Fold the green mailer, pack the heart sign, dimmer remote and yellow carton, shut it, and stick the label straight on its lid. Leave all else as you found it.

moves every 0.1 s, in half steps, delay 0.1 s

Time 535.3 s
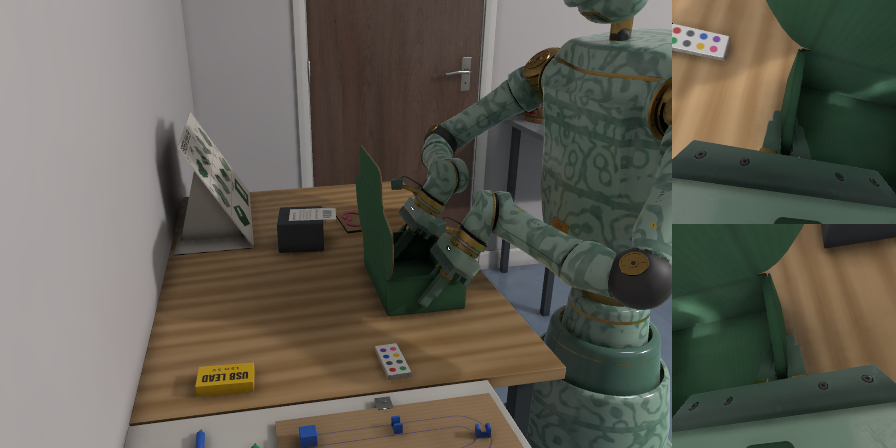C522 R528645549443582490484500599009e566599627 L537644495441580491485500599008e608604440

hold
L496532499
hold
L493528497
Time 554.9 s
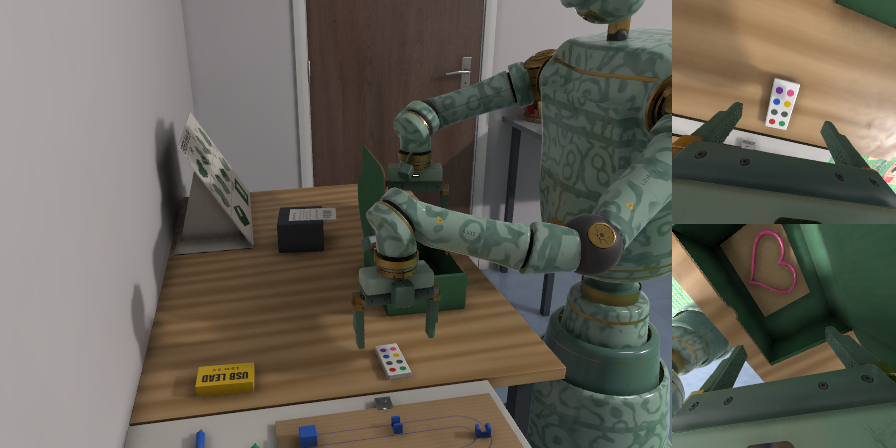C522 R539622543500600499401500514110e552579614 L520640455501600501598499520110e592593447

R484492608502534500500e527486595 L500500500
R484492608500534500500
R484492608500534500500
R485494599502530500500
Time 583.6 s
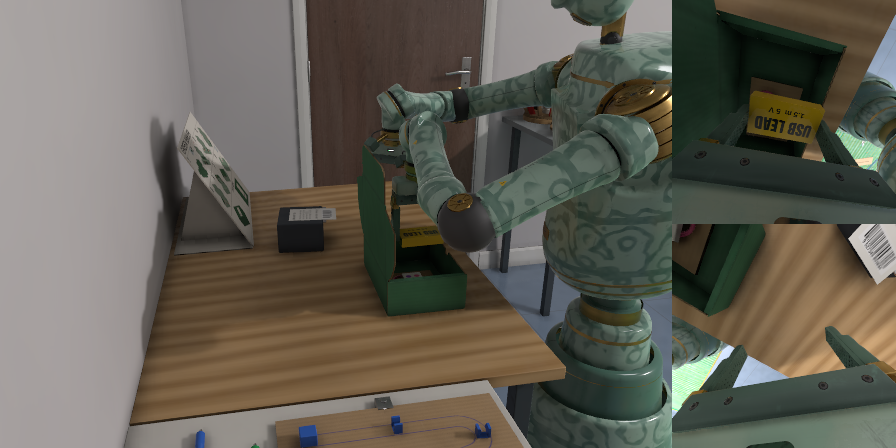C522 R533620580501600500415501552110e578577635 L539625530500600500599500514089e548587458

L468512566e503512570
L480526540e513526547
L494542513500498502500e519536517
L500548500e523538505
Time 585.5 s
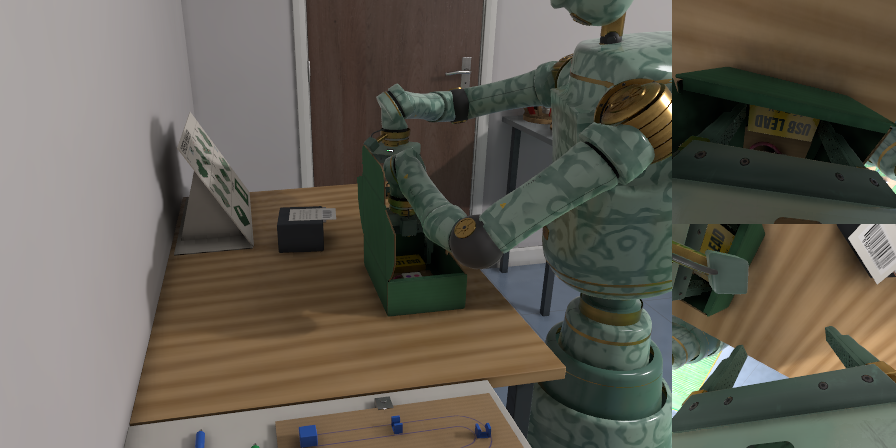C522 R533620580501600500415501552110e578577635 L534647541500600500599500515101e556602473

R502498500500500500460 L500430500
R500500500500500500460 L502418500
R500500500500500500460 L506422497
R500498500500500500462 L524432484500494500500
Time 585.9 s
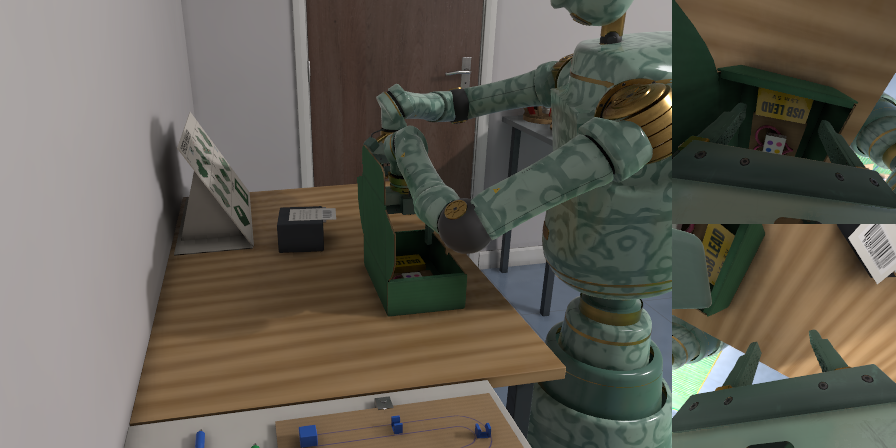C522 R533620580501600500415501552054e578577635 L534632541500600500599500515101e551595472

R502498500 L545448463500488500500e481462458
L542470433500482498500e493476430
L528486409500476498500e506482408
L520492398500472498500e516484396
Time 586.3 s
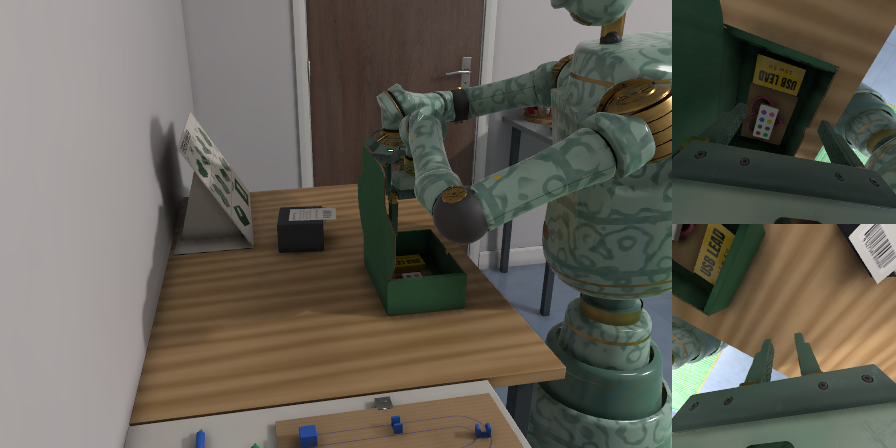C522 R533620580501600500415501552030e578577635 L541623530499600500597501525101e547586462

L522494395500470498500e524484395
L520496396498472498500e532484396
L516496394498472498500e541484398
L514496395500472498500
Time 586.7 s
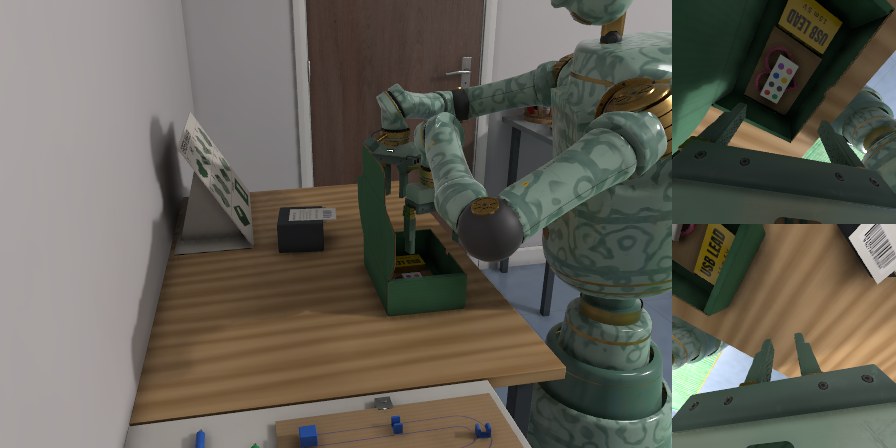C522 R533620580501600500415501552030e579577635 L545622507499600500589500546101e552583439

L512496395500472498500
L512496393498470500500
L510496395498470500500
L508496396500472498500
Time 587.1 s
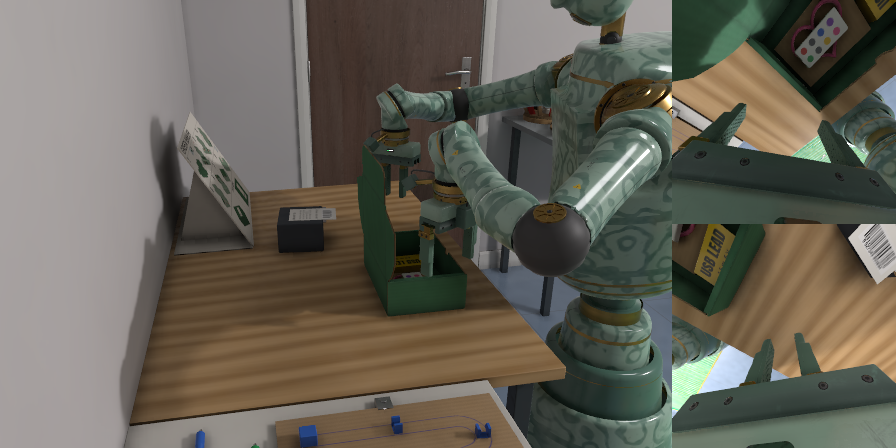C522 R533620580501600500415501552030e578577635 L548621484500600500577500564101e565577417

L507496404500476498500
L507498440498484500500
hold
hold
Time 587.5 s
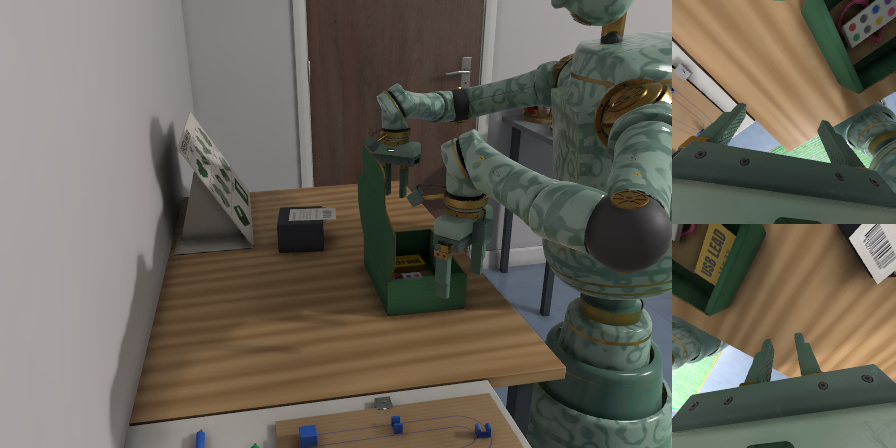C522 R533620580501600500415501552030e578577635 L549620468500600500566500575101e581569403

hold
L500498498
hold
Le502512502
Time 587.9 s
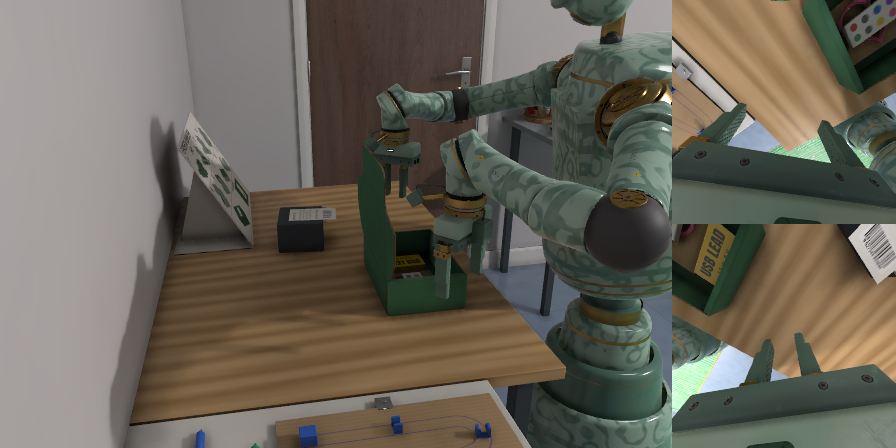C522 R533620580501600500415501552030e578577635 L549620468500600500566500575101e581569403

Le505530505
Le507540507
Le507542507
Le506544511
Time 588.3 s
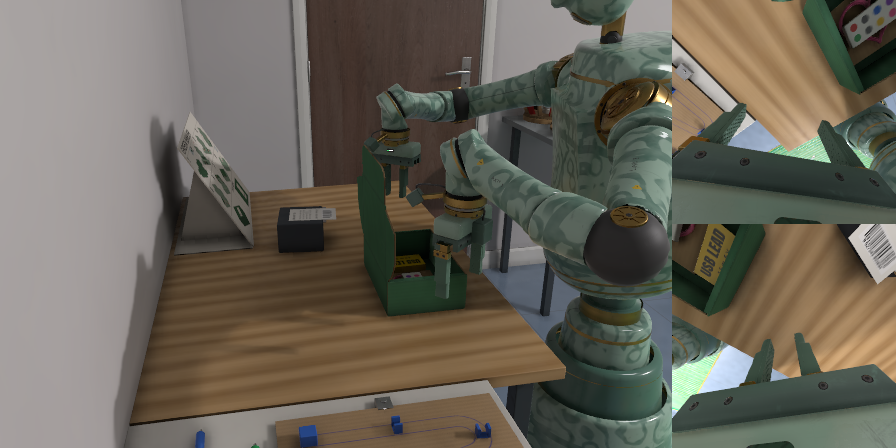C522 R533620580501600500415501552030e578577635 L549620468500600500566500575101e582574404

Le506546515
Le507546517
hold
Le501516506
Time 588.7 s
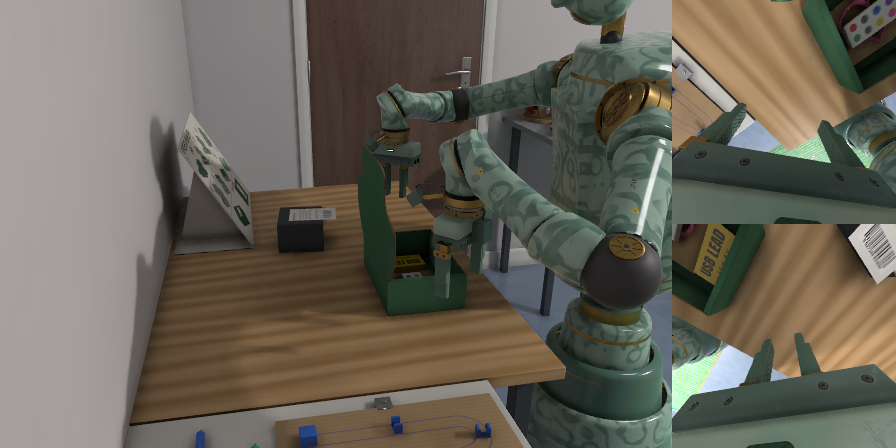C522 R533620580501600500415501552030e579577635 L549620468500600500566500575101e583584407

hold
hold
L502500500
hold
R500500502 L498500500 B500500501
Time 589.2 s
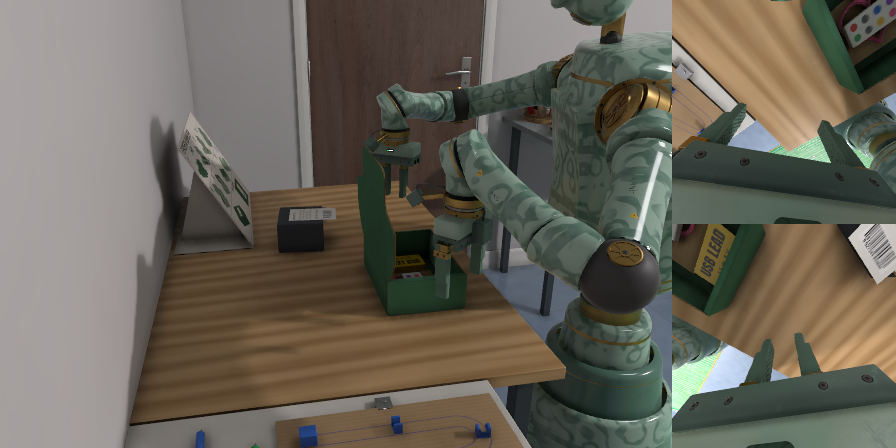C522 R533620580501600500415501552030e578577635 L549620468500600500566500575101e584586408

R501500504500502500500 L494500503500502500500 B499499503
R503498506 L493498505500504500500 B499498506
R505498509500504500500 L491498507500504500500 B498497509
R504500512500504500500 L487498510500504500500 B498496511
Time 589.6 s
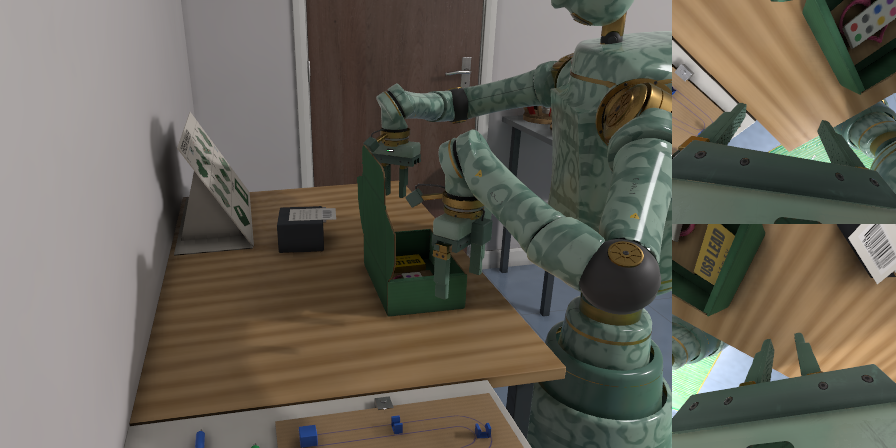C522 R533620580501600500414501552030e578577636 L549620468500600499566500575101e584586408

R504500514500506500500 L483500511500506500500 B497496513
R504498516500506500500 L480498513500506500500 B497495515
R505498517500506500500 L478498516502506500500 B497495517
R505500519500508500500 L476498516500508502500 B496494519
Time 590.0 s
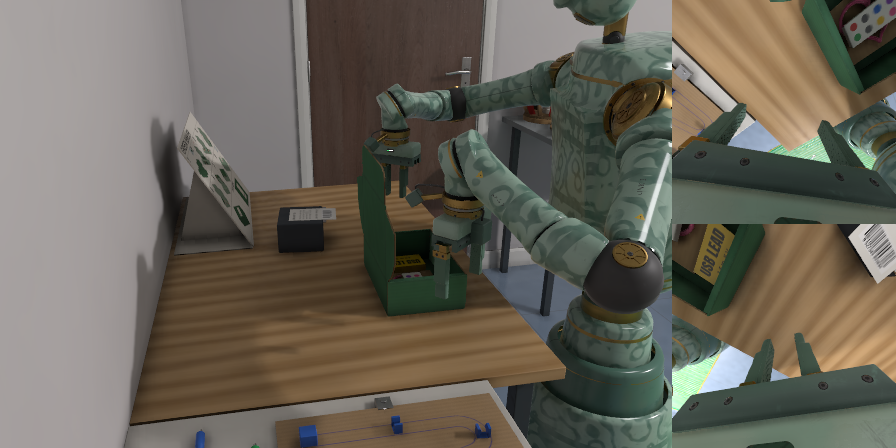C522 R533620580501600500414501552030e577576637 L549620468501600500566500575101e586587410

R505500519500508500500 L474500516500508502500 B496494520
R507498521500508500500 L474498518500508500500 B496493521
R508498523500510500500 L473500518500508500500 B495493522
R506500525500510500500 L471500519500508502500 B495493522
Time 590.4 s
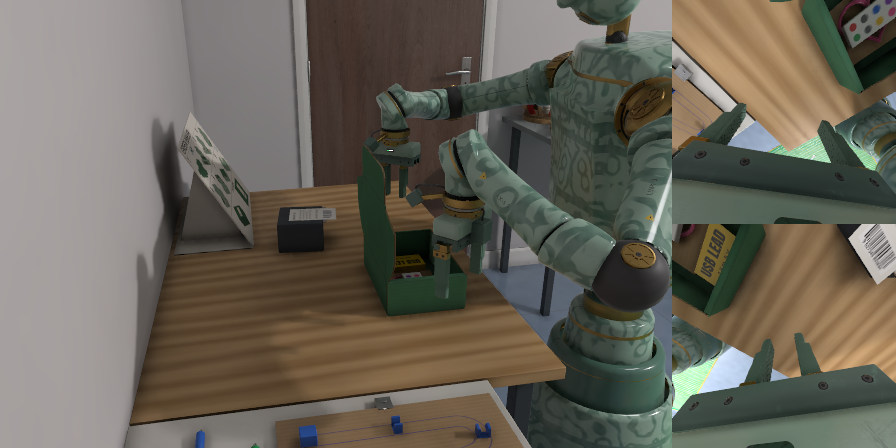C522 R533620580501600500415501552030e575576638 L549620468501600500566500575101e590589414

R508498523500508500500 L473498518500510502500 B496493522
R507498521500508500500 L471498519500510500500e472512527 B496493523
R506500523500510500500 L471500519500508500500 B495493523
R506500523500510500500 L473498518500508500500 B495493522
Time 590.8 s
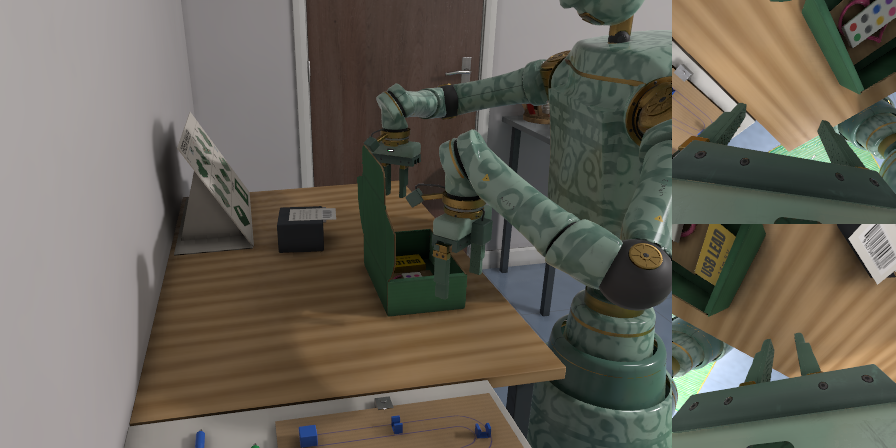C522 R533620580501600500415501552030e572575640 L549621468501600500566500575101e594591418

R507498521500508500500 L474498516500508500500 B496493521
R505498519500508500500 L474500516500508502500 B496493520
R505500517500508500500 L476500516500508502500 B496494518
R507500517500506500500 L480498513500506500500 B497495516
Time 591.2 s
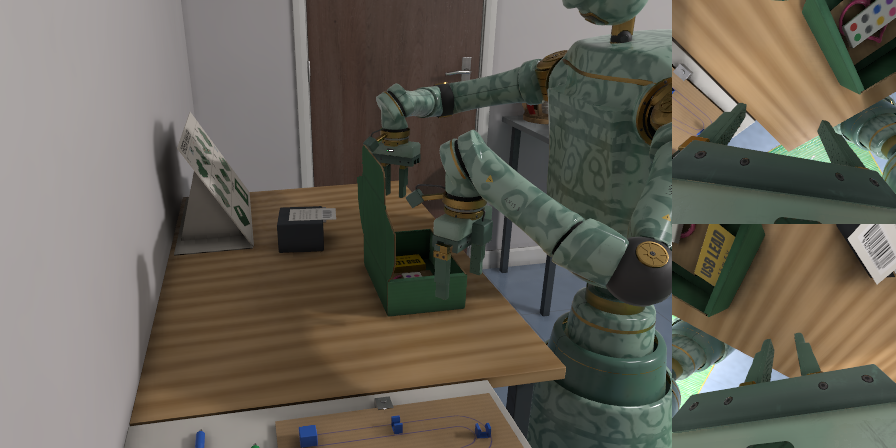C522 R533620580501600500415501552030e570574642 L549621468500600500566500575101e598592422

R506498515500504500500 L481498511500506500500 B497495515
R502500514500504500500 L483500511500506500500 B497496513
R504500512500504500500 L487498510 B498497510
R503498508500504500500 L491498505500502502500 B498498508
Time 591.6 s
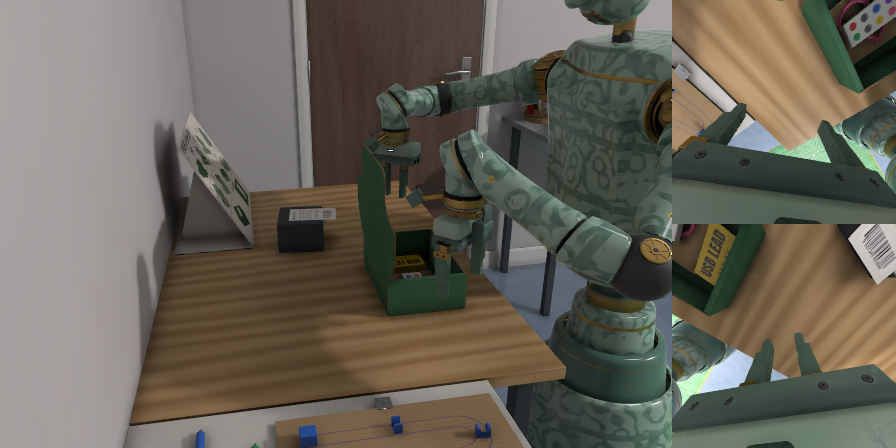C522 R533620580500600499414501552030e568574643 L549620468501600500567500575101e601592425

R501500504 L494500503 B499498506
R502500502 L498500502500502500500 B500499503
hold
hold
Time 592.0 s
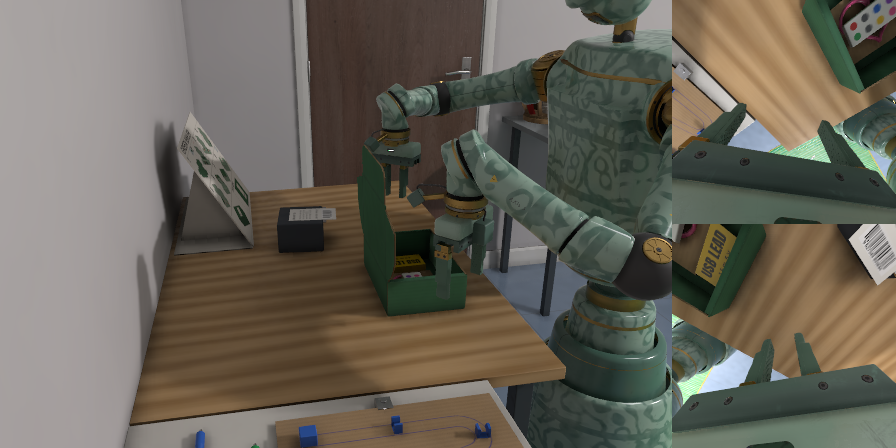C522 R533620580501600499414501552030e567573643 L549620468500600500566500575101e602592426

hold
hold
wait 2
R489490496500486500500 L488490502500514500460
R478482491500472500500 L476482502500528500460e479480505
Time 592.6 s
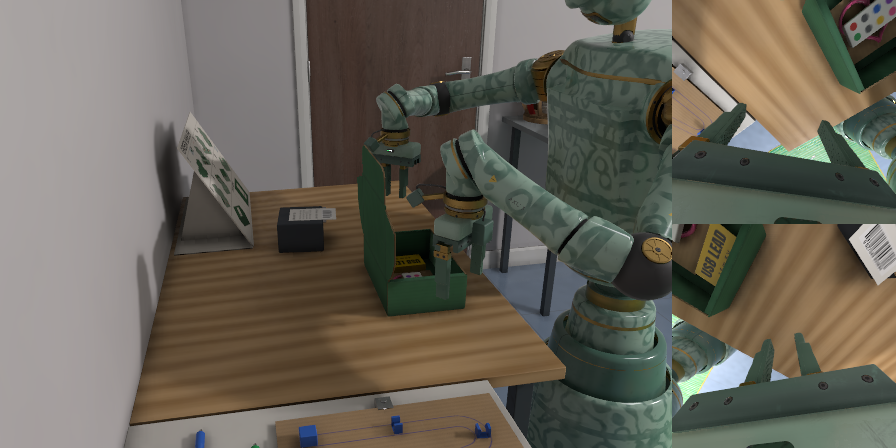C522 R533620580501600500414501552030e568573643 L549621468500600500566500575101e602592426

R472478490500468500500 L470480503500534500460e476474504
R474478490500468502500 L472480502500534500469e477476506
R474478490500468502500 L472478502500532502500e477478508
R476480490500468500500 L472478502500532502500e477478508
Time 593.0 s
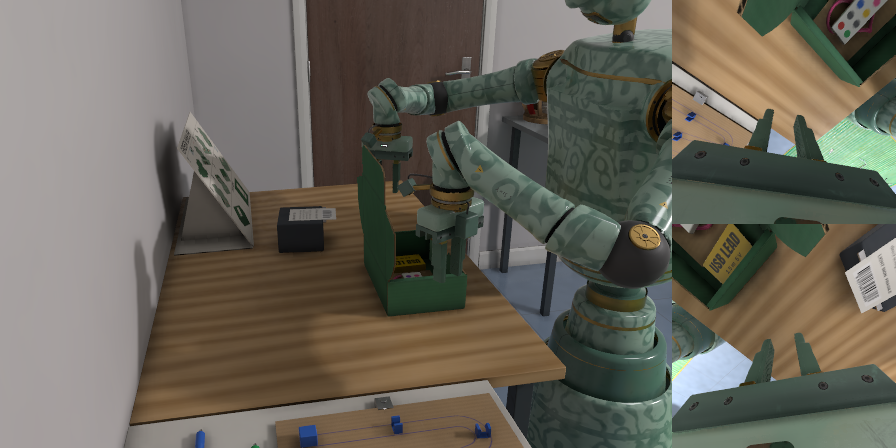C522 R527616578501600500405501531030e564572639 L543617468501600500582499557030e597587428

R474480490500468500500 L472478502500532500500e477478510
R472478488500468502500 L470478503500532500500e478478512
R472478486500468502500 L468478505500532502500e476478514
R469480483500470502500 L465480510500532502500e473478518
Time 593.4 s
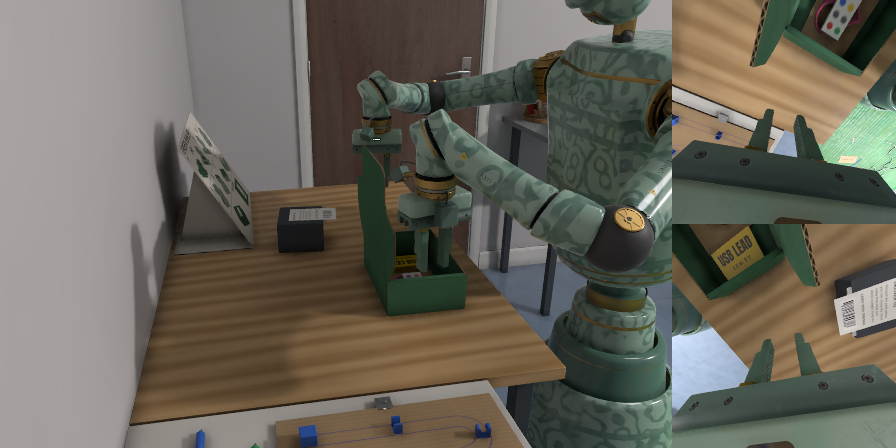C522 R521611575501600500400501506030e561571634 L536612469501600500594499535030e591582430

R458482464500476500500 L449482522500526500500e463470532
R452484449500482500500 L438484534500516500500e454464544
R470492450 L456490539500508502500e466476540
R495496456 L482496541
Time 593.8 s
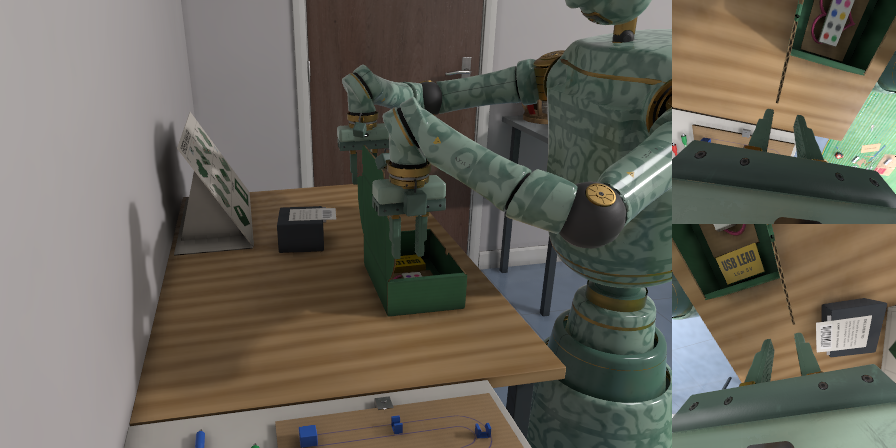C522 R512608568501600500401501487030e556570623 L525608473501600500599499516030e583575437

R508498460 L496496541
R507500465 L498498537
R503500477 L497500523
R501498492 L499500508
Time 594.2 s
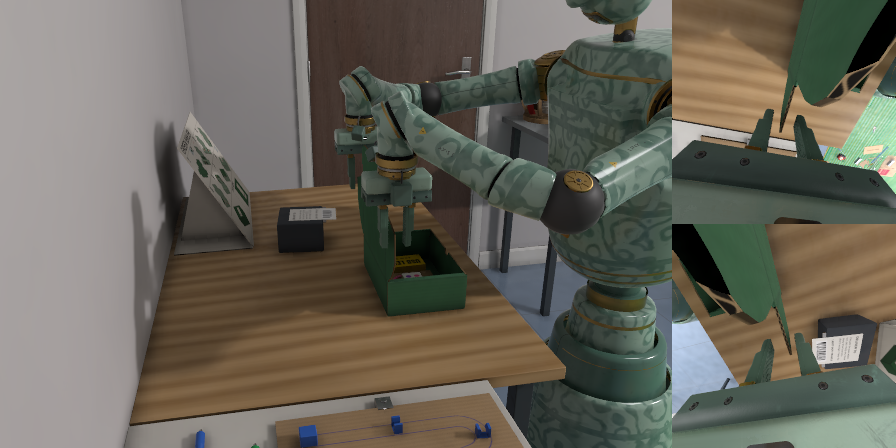C522 R512607559500600500401501486030e554569615 L522608482500600500599500515030e579574442

hold
hold
R502500500500500500470 L502500500500500500470
hold
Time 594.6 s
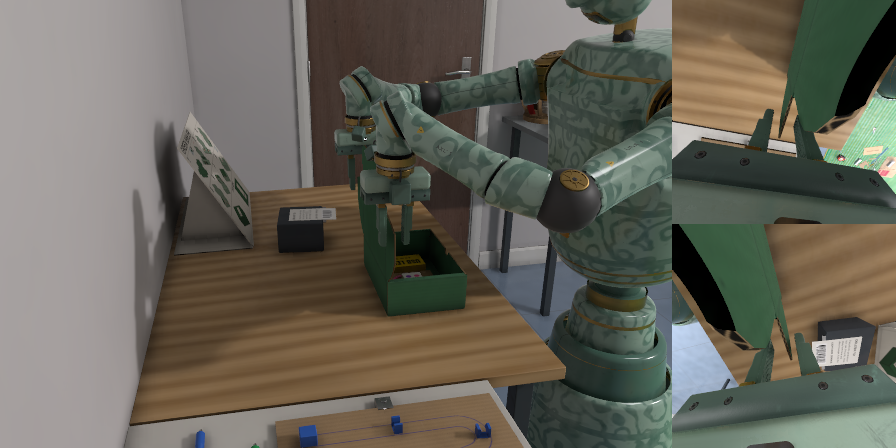C522 R512607558500600500401500486030e553569615 L522608483500600500599500515030e579574443

hold
hold
hold
hold
R510498500500520500500 L510498502500478500500
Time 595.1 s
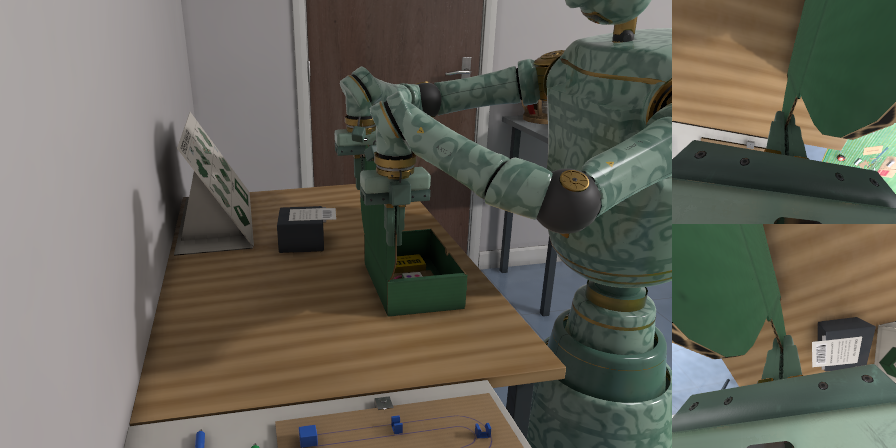C522 R512607558500600500401500486002e553569615 L522608483500600500599500515002e579574443

R520498501500542500500 L519498505500458500500
R524498498500550500500 L522498509500450500500
R524498496498550500500 L522500511500450500500e506492485
R525500494498550502500 L522500513500450502500e506494485
